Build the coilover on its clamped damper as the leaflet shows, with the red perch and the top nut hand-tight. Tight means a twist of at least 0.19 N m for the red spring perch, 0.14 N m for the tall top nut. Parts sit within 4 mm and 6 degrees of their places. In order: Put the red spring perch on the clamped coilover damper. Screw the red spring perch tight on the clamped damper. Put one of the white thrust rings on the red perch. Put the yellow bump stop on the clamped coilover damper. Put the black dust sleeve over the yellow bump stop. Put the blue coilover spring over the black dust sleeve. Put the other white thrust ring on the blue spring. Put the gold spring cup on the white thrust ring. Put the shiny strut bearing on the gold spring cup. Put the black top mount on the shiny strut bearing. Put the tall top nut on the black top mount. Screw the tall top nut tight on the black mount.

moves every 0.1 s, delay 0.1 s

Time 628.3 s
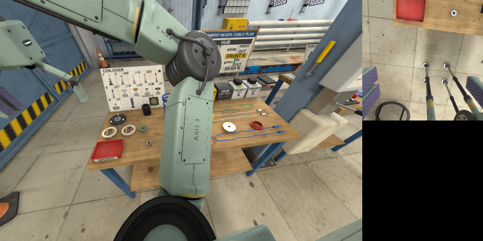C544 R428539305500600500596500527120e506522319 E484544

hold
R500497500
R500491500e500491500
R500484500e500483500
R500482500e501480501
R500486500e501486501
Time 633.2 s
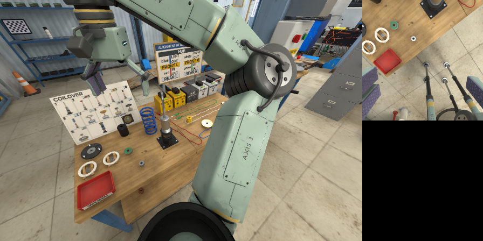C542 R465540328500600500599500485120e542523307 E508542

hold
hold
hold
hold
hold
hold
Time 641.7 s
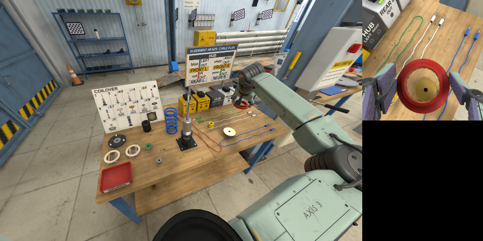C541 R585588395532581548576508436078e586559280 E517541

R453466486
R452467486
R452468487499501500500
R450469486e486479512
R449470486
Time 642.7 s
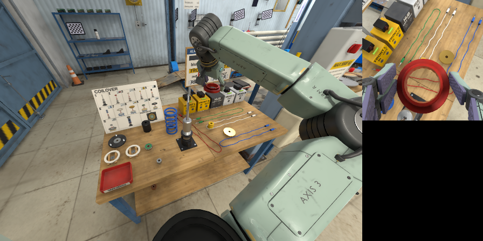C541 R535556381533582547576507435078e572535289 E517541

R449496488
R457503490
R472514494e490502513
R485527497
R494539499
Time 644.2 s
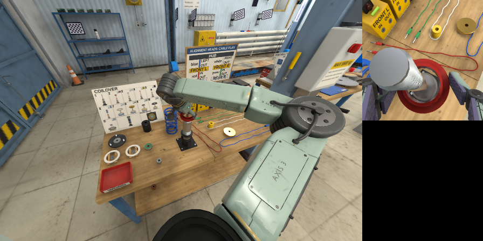C541 R510594375533582547576507435078e568544301 E517541

hold
hold
R499504499500501500500
R499508498
R499512498
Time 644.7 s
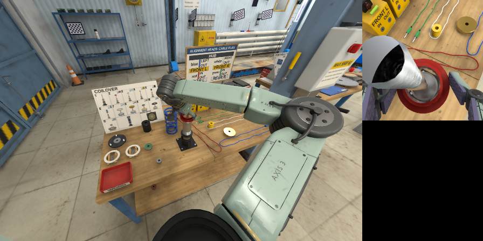C541 R510595375533582547575507434078e568544301 E517541

R500514499
R500518500
R500522500
R500530500
R500534500
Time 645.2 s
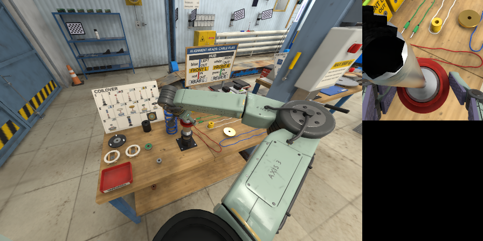C541 R510605375533582547575507434078e568547303 E517541

R500530500
R499522499
R499516499
R500515499
R500513500
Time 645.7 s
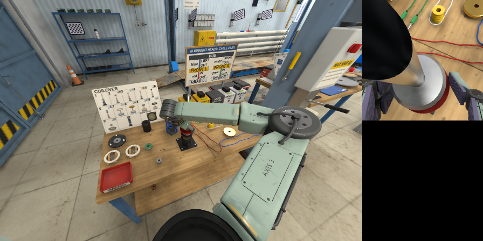C541 R509618375533582547575507434078e569553305 E517541

R500510500e502510502
R500506500e502507501
hold
hold
hold
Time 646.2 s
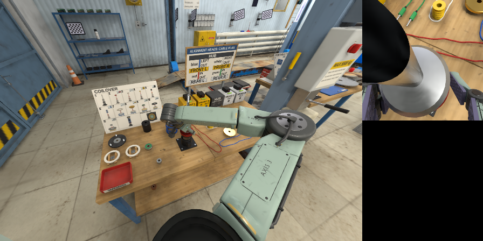C541 R510621375533582547575508434078e569556306 E517541

R500501499500509500500
R500501499500521500500
R500501499500534500500e469497527
R500501499500543500500e461491529
R500501498500547500500e458485526
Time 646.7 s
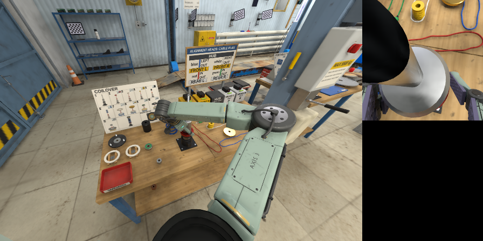C541 R510621375547582533548508412078e562556313 E517541

R500501498500546500500e461489522
R500501498500539500500e468490516
R500501499500529500513e477493510
R500501499500515500500
R500501499500505500500
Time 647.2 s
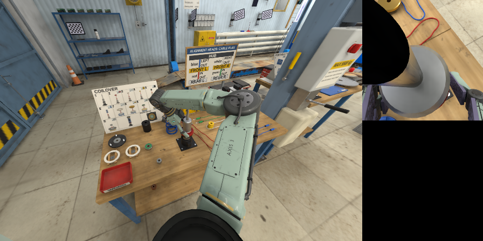C541 R510621374557582496482507402079e545550323 E517541

hold
hold
hold
R500500500500498500500
R500500500500490500500
R500500501500480500500
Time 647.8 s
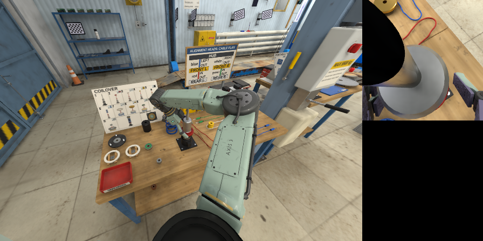C541 R510621374557582496482507402091e544550323 E517541

R501500501500467500500
R500500501500457500500
R500500501500449500500e541498472
R500500501500446500500e553516466
R500501502500443500500e561523456
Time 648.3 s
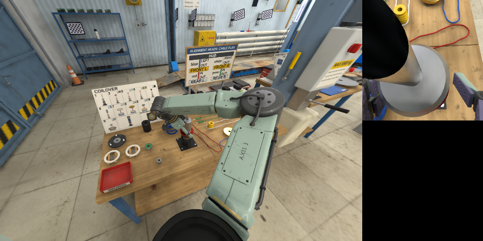C541 R510621374550582530542507410091e555546314 E517541

R500500502500443500500
R499499501500444500500
R499500501500446501500
R499501501500452501500e530513455
R500501501500457501500
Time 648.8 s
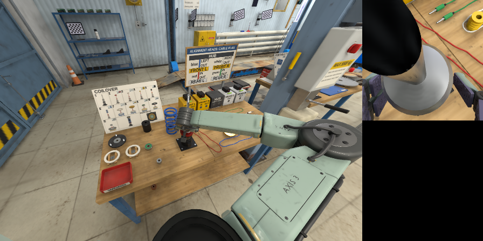C541 R509622375502582557599507488091e580553289 E517541

R500499501500461501500
R500499502500469501500e510516486
R500500502500479501475
R500501501500489501500
R500500500
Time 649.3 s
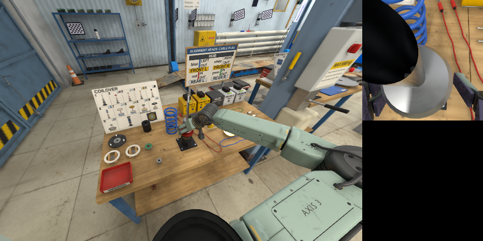C541 R509621375467582548588507547090e587560278 E517541

hold
hold
hold
hold
hold
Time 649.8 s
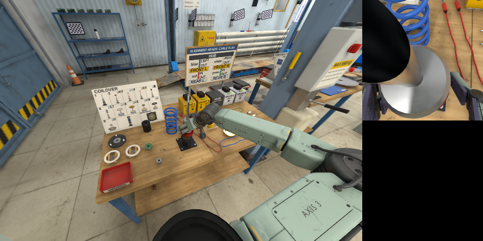C541 R509621375466581547586508550079e588561278 E517541

R500500500500504500500
R500500500500513500500
R500501499499524499500e495490508
R500501499499533499500e494506517
R500501499500540500500e489509527
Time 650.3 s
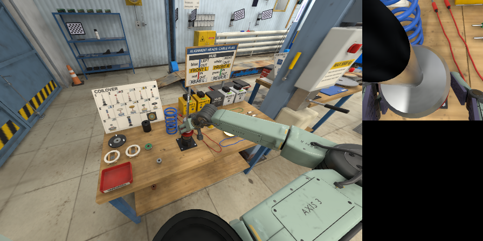C541 R509622375475582552594508533079e587558279 E517541

R501501499500546500500
R501501499500550500500
R501501499499554500500e460494556
R500501498500556500500
R500501498500557500500
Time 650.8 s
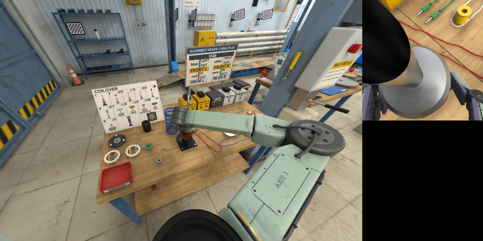C541 R510622375522582553587508452079e575557300 E517541

R500501498500559500500e446490545
R500501498500555500500e449483534
R499501498500549500500e457482523
R499501498500540500500e467489516
R499501498500529500512e477490509
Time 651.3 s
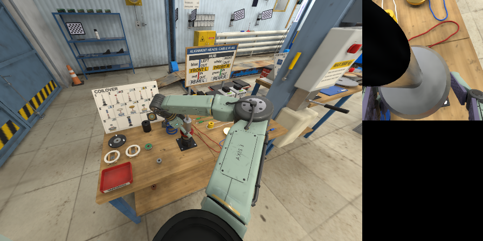C541 R510622374557582511508508401079e550552321 E517541

R499501499500517500500
hold
hold
R500499500500498500500
R500499500500491500500
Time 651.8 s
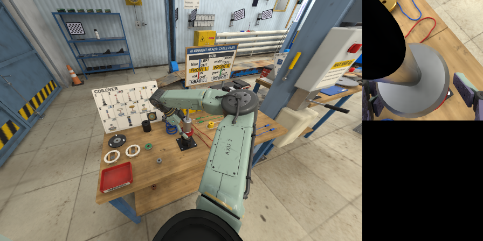C541 R509622374558582495481507402091e543550323 E517541

R500500500500481500500
R501500501500468500500
R501500501500458500500
R501500501500450500500e541498472
R500501501500445501500e554517466
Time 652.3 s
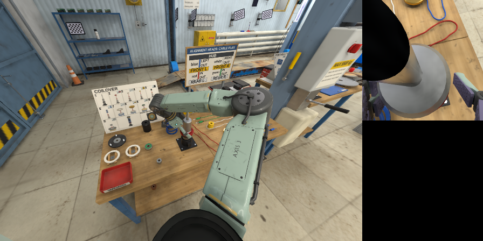C541 R510622374555581519523507403091e550546318 E517541

R500501502500443501500e559521457
R500500502500443500500
R499499501500444500500
R499499501500446500500
R499500501500451501500e531514454
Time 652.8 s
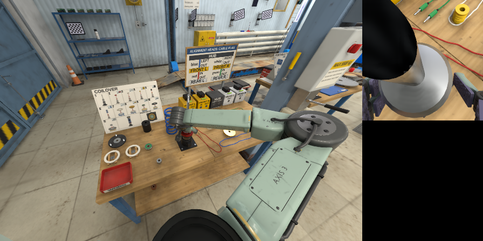C541 R509622375513582556594507468091e576551295 E517541

R500501501500455501500
R500500501500461501500
R500499502500469501500
R500500502500477501475
R500500501500488501500
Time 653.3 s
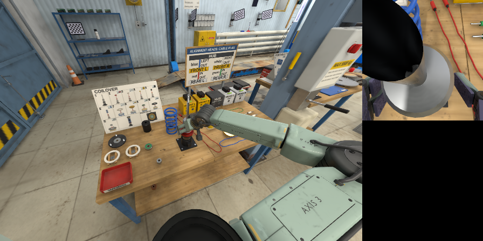C541 R509622375471582550591507541091e587557279 E517541

R500500500
hold
hold
hold
hold
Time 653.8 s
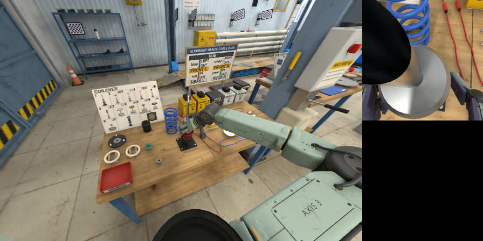C541 R509622375466582547586507550078e587560278 E517541

hold
R499501500500504500500
R500501500500513500500
R500501499500523500500e495491506
R500502499499532500500e495509515
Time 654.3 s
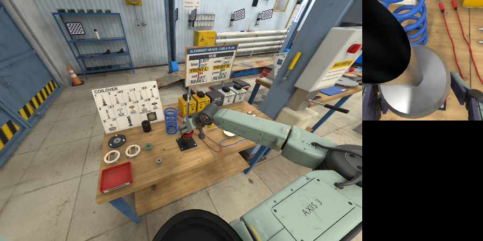C541 R509622375470582549590507543078e587557278 E517541

R500502499499539500500e492516526
R500502499500547500500e482511540
R500502499500552500500
R500502499500556500500
R500502498500556501500e451489556
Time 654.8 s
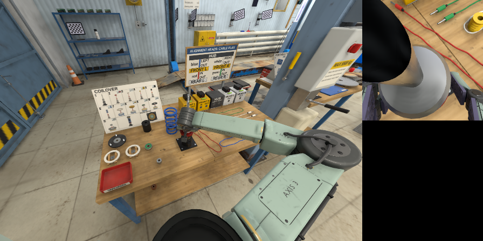C541 R509621375511581557595507471078e579560294 E517541

R500502498500557501500
R500502498500558500500e447490544
R499502498500554500500e451483532
R499501498500550500500e456481523
R499501498500540500500
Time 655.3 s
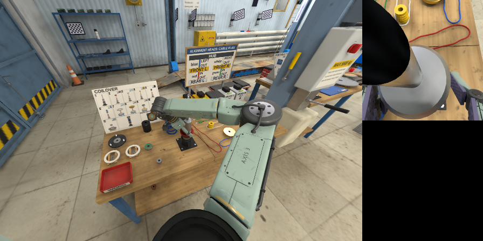C541 R510622375554582521526507404078e554554318 E517541

R499501499500530500513e478497511
R499501499500516500500
hold
hold
hold
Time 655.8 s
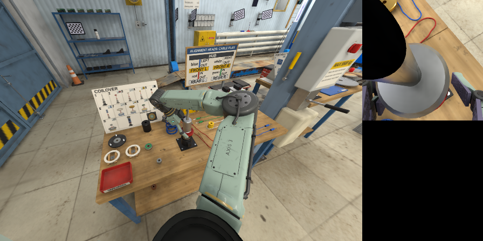C541 R510622374558581495481507402090e544551323 E517541

hold
R500500501500490500500
R500500501500479500500
R501500501500466500500
R501500501500458500500
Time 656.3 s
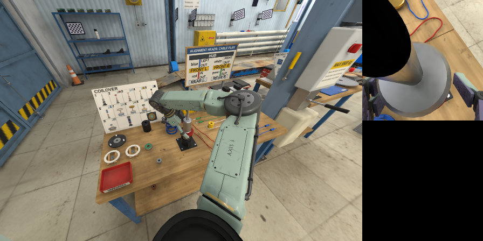C541 R509622374558582503495507400091e546550322 E517541

R501500501500449500500e541497471
R500500502500445501500e551505463
R500500501500443501500e559519455
R500500501500444500500e557521449
R499500501500445500500
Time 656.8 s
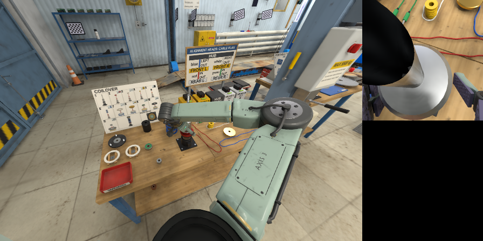C541 R509622375533582547575507435091e567550306 E517541

R499500502500447500500
R499500501500450501500
R500500501500456501500e522513464
R500500501500462501500
R500500502500468501500
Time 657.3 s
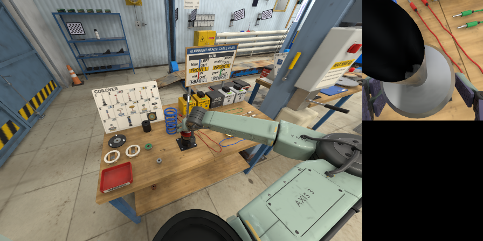C541 R509622375484582555598506519091e585556282 E517541

R500499501500478501475
R500500501500489501500
hold
hold
hold
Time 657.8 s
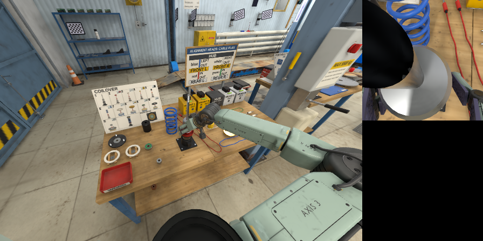C541 R509622375466582547586508550079e588561278 E517541

hold
hold
hold
R500500500500504500500
R501501500500514500500
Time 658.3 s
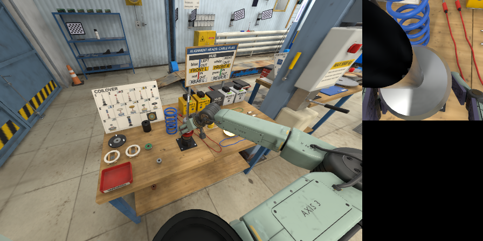C541 R509622375466582547586508550078e588561278 E517541

R501501499500524500500e495493507
R501501499499533500500e495510516
R501501499499540500500e490511527
R501501499499547500500
R501501499500550500500
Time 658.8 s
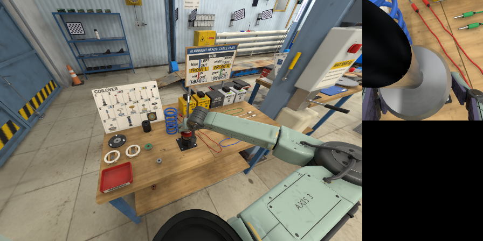C541 R509622375490582557600508506078e585561284 E517541

R501501499500554500500
R501501499499557500500e452498558
R500502498499557500500e449497552
R500502498499557499500e446487544
R499502498499554499500e448478533
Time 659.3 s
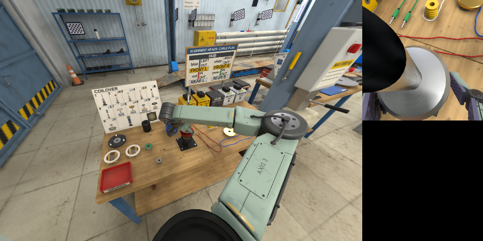C541 R510622375541582540561508421078e565557311 E517541

R499502498499550499500e455484525
R499502498499540500500e465489517
R499501499499529500513e476493511
R499501499499516500500
R499501500499506500500
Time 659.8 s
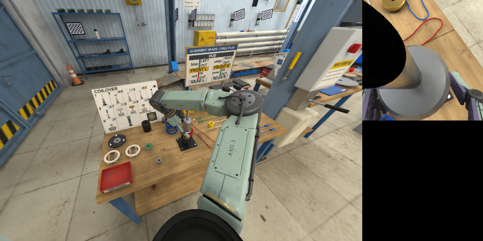C541 R510622374558582499486508401078e545550323 E517541

hold
hold
hold
R500500500500499500500
R500500500500491500500
R500500500500481500500
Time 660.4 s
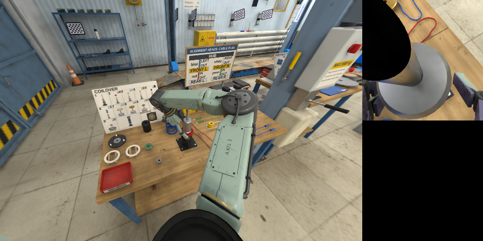C541 R510622374558581495481507402091e543550323 E517541

R500500501500468500500
R501500501500458500500
R501500501500450501500e540498472
R500500501500444501500e553514465
R500501502500444501500e559521457
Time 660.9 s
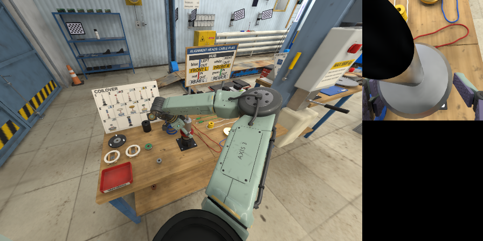C541 R510622375550581529541507409091e555546315 E517541

R500500502500443500500e556517449
R499500501500444500500
R499500501500445500500
R499500501500450501500
R500500501500456501500
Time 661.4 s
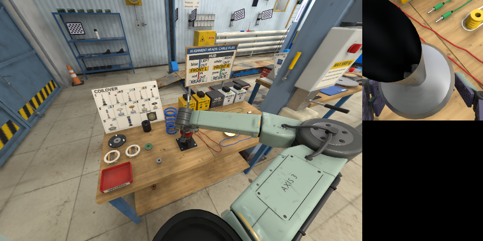C541 R509622375503582557599506486091e580553290 E517541

R500500501500462501500
R500500501500469501500
R500500501500477501475
R500500501500488501500
R500500501500496501500
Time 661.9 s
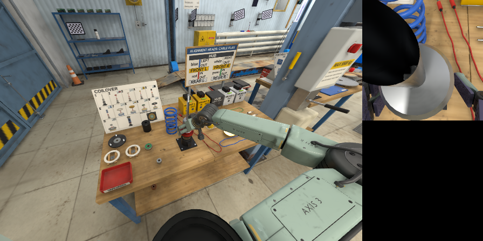C541 R509622375468582548588507547091e587558278 E517541

hold
hold
hold
hold
hold
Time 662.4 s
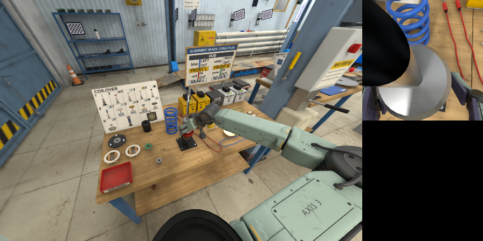C541 R509622375466581547586508550079e587559278 E517541

R500500500500504500500
R500500500500513500500
R500501499500523499500e495492507
R500501499499532499500e496509515
R501501499499539500500e491514526
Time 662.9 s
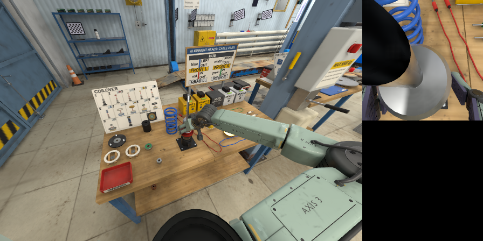C541 R509622375475581552594508534079e586556279 E517541

R501501499500546500500
R501501499500549500500
R500501499500554500500
R500501499499556500500
R500501498500557500500
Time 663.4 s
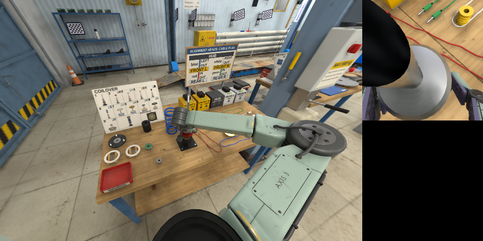C541 R510622375521582554588508454079e575557300 E517541

R500501498500557500500e449495544
R499501498500555500500e449487535
R499501498500550500500e455484525
R499501498500540500500e467490517
R498501499500530500512e475490510
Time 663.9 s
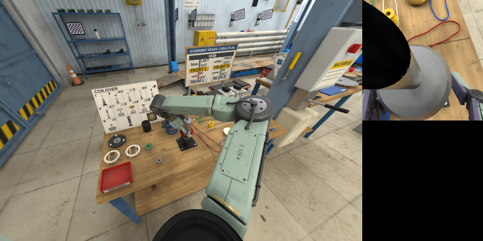C541 R510622374557582512510507401079e550552320 E517541

R498501499500518500500
hold
R500500500
hold
R500500500500492500500
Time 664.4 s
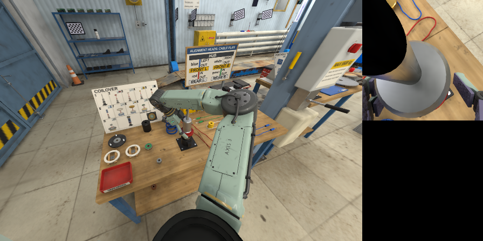C541 R509622374558582495481507402091e543550323 E517541

R500500500500482500500
R501500500500469500500
R501500501500458500500
R500500502500450500500e539496473
R500500501499445501500e553513466
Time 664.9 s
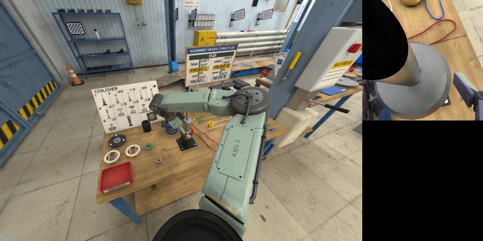C541 R510622374555581518520508402091e549546318 E517541

R500500501500443501500e558519458
R500500502500444500500
R499500501500445500500
R499500501500447501500
R500501501500451501500e533512452
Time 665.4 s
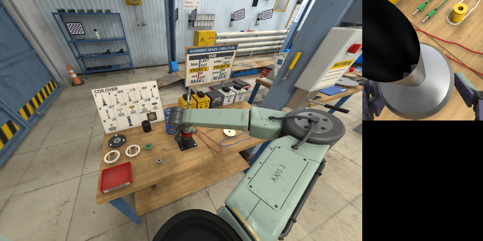C541 R509622375515582555594506465091e575550296 E517541

R500500501500456501500
R500500501500461501500
R500499502500468501500
R500500502500476501475
R499500501500486501500
